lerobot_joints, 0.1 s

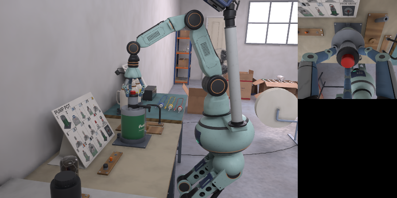R joints -6 8 104 -1 58 136, 426 45 281, 1 1 -100, -63 -77 -1, 64, tips 0 -40 146, 34 20 146, -35 21 146. Torso joints 231. Base. Camera 319 1403 582, 1 -97 -24, -100 -2 2
{"j1.pos": -5.9, "j2.pos": 7.5, "j3.pos": 104.4, "j4.pos": -0.9, "j5.pos": 58.1, "j6.pos": 135.7, "grip.pos": 45, "thumb_x.pos": 0.0, "thumb_y.pos": -39.9, "thumb_z.pos": 146.0, "index_x.pos": 34.3, "index_y.pos": 19.6, "index_z.pos": 146.3, "middle_x.pos": -35.2, "middle_y.pos": 21.2, "middle_z.pos": 146.3, "t1.pos": 231.2, "forward.pos": 0.0, "left.pos": 0.0, "turn_left.pos": 0.0}

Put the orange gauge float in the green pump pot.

{"j1.pos": -6.0, "j2.pos": 6.8, "j3.pos": 103.4, "j4.pos": -0.9, "j5.pos": 59.9, "j6.pos": 135.7, "grip.pos": 46, "thumb_x.pos": 0.0, "thumb_y.pos": -40.2, "thumb_z.pos": 146.0, "index_x.pos": 35.2, "index_y.pos": 20.4, "index_z.pos": 146.3, "middle_x.pos": -35.4, "middle_y.pos": 21.4, "middle_z.pos": 146.3, "t1.pos": 231.2, "forward.pos": 0.1, "left.pos": 0.0, "turn_left.pos": 0.0}
